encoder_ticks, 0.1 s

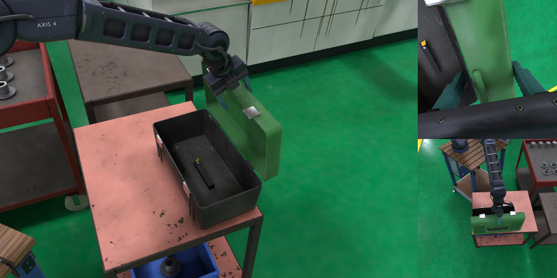R joints -78 59 -26 59 21 41 98, 588 855 924, 29 32 -90, 60 67 43, 77. Camera 833 8 1579, -26 68 -69, 92 38 2
1159,2723,1753,2724,2285,2511,3159,77

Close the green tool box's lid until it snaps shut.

1125,2659,1755,2857,2283,2459,3150,84
